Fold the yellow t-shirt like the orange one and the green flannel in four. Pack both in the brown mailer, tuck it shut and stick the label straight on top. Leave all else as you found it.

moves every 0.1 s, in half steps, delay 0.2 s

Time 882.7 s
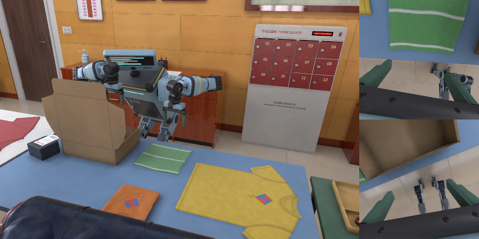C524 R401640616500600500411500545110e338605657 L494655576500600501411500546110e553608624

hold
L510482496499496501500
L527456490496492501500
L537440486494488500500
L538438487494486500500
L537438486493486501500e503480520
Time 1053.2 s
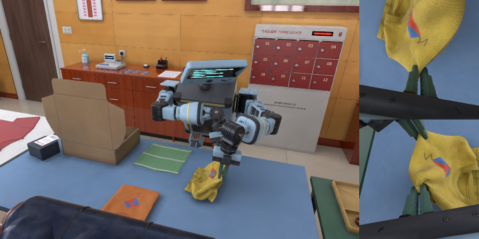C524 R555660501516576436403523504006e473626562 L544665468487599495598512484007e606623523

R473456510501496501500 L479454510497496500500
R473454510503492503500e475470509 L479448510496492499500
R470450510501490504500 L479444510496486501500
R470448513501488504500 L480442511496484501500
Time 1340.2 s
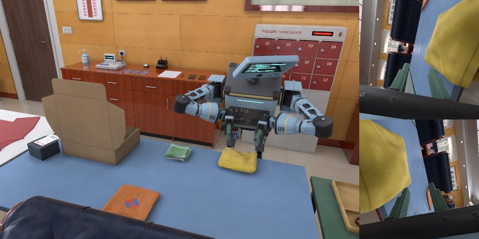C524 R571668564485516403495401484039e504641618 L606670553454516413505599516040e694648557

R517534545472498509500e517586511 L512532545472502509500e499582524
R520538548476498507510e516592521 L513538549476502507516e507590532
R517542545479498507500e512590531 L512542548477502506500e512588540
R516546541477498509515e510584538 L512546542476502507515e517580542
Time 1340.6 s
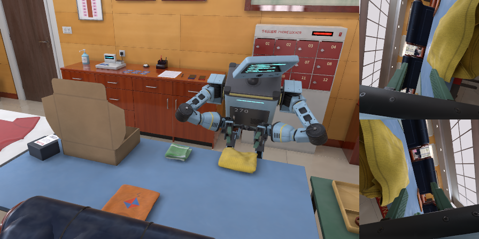C524 R574675573486494401502400506048e508656618 L609676562453494412498600494048e691662560

R511548528475498509500e509570540 L506548528475502509500e517566542
R507546513472498509520e507556538 L499548516475502509520e513554538
R503548503472496509500e507552538 L496550507472502509500e513550538
R503550500472498509524e510554541 L496550504470502507524e512552542
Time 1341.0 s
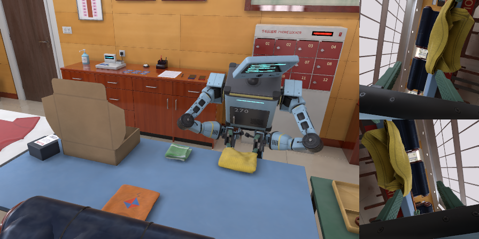C524 R578686582488473404509404526078e512677628 L611687571453473416491596474079e694682571

R506550500472498511500e516554541 L496552501470502507500e510550544
R508546500473498510500e520550537 L496550501472502509500e505544544
R506528500483498506500e514530523 L499530501483502506500e502526527
R501510499 L500510500
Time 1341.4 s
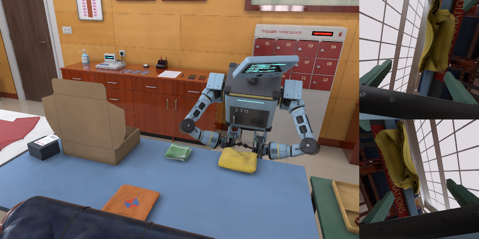C524 R579697583493452412515413546110e515689637 L610699572454452425485587454110e696693580

hold
hold
R500500500
hold
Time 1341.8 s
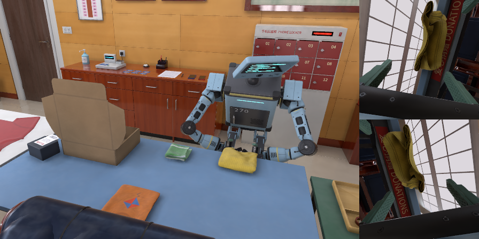C524 R580699582494448415516415551110e516690638 L610701573454448428483585449110e696694581

R496500487499500501500e499502504 L494500486499500499500e503502503
R487500462496500501500e497506511 L486498460494500500500e501504504
R483498449493500501500e499508516 L483496449493500501500
R486496455494500503500e500504508 L487494456494500503500
R490488470499500501495 L490486470499500501495
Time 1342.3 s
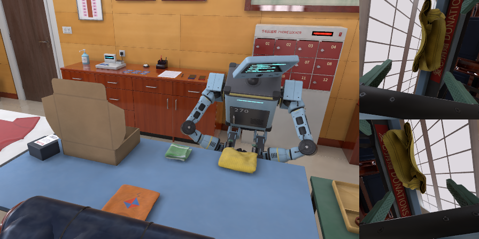C524 R578699579494446416517416552110e515691639 L608701569454446429483584448110e697694582

R496476487 L496476487
R497468494506500497489 L500468494506500497488
R499466493513500496500 L499466493513500496500
R497468489520500494485 L497468489520500494485
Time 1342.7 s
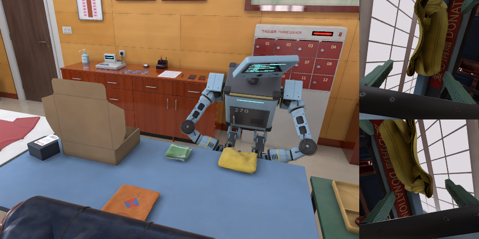C524 R576696572495445417518417553098e513689639 L606697562455445430482583447098e697691579

R494468486525500491500 L496468484525500491500
R493472482530500490484 L494472483528500491484
R494478480531500491500e482478493 L494478480531500491500
R496486482528500491484e486478492 L494486480530500490484e507482484
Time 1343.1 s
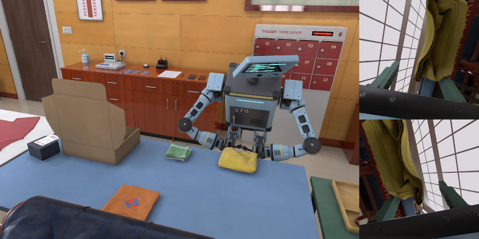C524 R575689569492457410513410542080e510686640 L605691559453457423486590458081e700688577

R494494483527500490500e489482494 L494494483527500490500e504482487
R496498487521500493500 L494498489520500494500
L497500494510500499500
hold
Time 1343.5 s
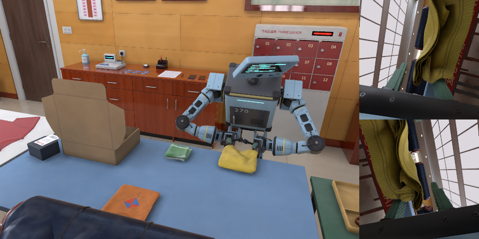C524 R574686565490479403506402521050e506682639 L604688555450479416494598479050e702685575

hold
hold
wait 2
R500502500500500500485 L499500499500500500485
R500504500504500499500 L500502500501500499500
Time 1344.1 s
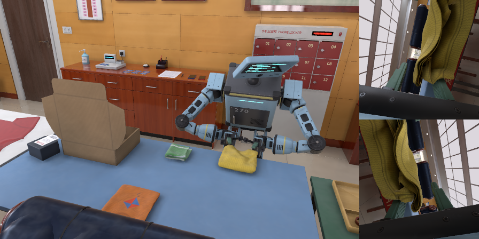C524 R574686564490483402505402517050e506681639 L604688555450484415495599484050e703684574

R500506500508500497476 L500506503504500499477
R500506500508500497500 L500508503507500499500
R500508500507500499490 L500508500508500497490
R500506500507500499490 L500508500507500499490
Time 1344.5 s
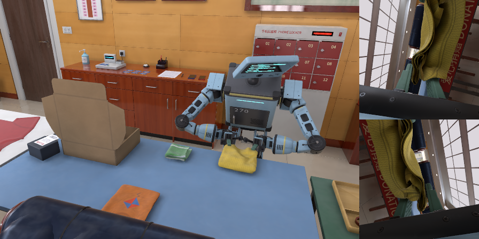C524 R574687564489486402504401513021e506681639 L604688555450486415496599486021e703684575

R500504500506500497494 L500504500506500500494
R500502500503500500494 L500502500503500500495
R500502500500500500500
hold
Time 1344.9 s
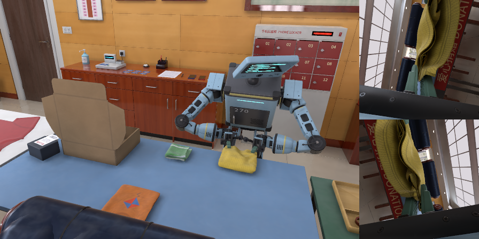C524 R574688564489491401503400509008e506681639 L604690555450491414497600491007e703685575

hold
hold
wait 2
R499482496511500497500 L500482494511500497500
R497464492521500493500 L497464489521500493500
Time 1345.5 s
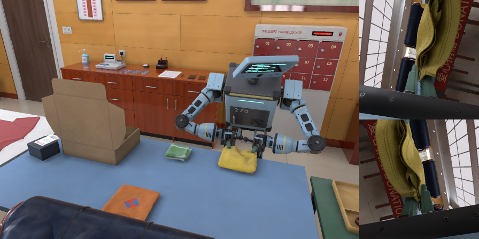C524 R574688564489491401503400509008e506681639 L604690555450491414497600491007e703685575

R497458492525500491500 L496458487525500491500e494468475
R499462490525500491500 L497460489525500491500e491466475
R497462489525500491500 L497460489525500491500e490468476
R497462489525500491500 L496464487525500491500e487468476
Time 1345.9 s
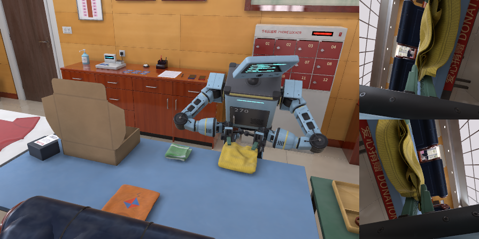C524 R573681563489507401498400494008e504678637 L603683553450507414502600506007e703680572

R496464487527500493500 L496464487527500493500
R496466487527500493500 L496464487527500493500
R494466486525500491500e498458473 L496466487525500491500
R496468484525500491500e500458475 L496468487524500493500
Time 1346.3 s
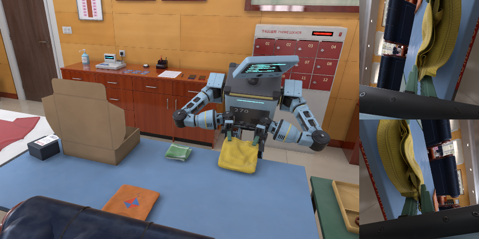C524 R572672560490529405491404472008e503668630 L602673550451529418509596528007e699671565

R496468484525502491500e501462476 L496468484524500493500
R494468483525500491500 L494470483525500491500
R494470483525500491500 L494470483525500491500
R494472483525500491500 L494470483527500493500
